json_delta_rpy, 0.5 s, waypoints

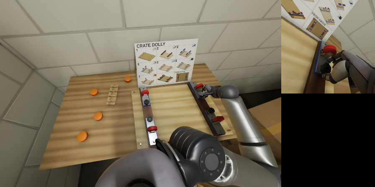R 261 -526 66, 2 0 -100, 76 -65 1, 13, tips 3 21 103, 14 56 105, 5 38 52, -8 36 47. Base. Head -23 57. Camera 114 -30 592, 50 -21 -84, -39 -92 0

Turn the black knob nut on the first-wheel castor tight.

{"arm": {"position": {"x": -1.8, "y": -0.1, "z": 0.1}, "rotation": {"roll": 0.1, "pitch": 0.5, "yaw": -0.5}, "grip": 0.25, "thumb": {"thumb_x": 0.3, "thumb_y": -5.5, "thumb_z": 0.0}, "index": {"index_x": 0.8, "index_y": 5.7, "index_z": 0.4}, "middle": {"middle_x": 0.0, "middle_y": 0.0, "middle_z": -0.1}, "ring": {"ring_x": 0.0, "ring_y": 0.0, "ring_z": -0.1}}, "base": {"forward": -0.5, "left": 0.0, "turn_left": 0.0}}
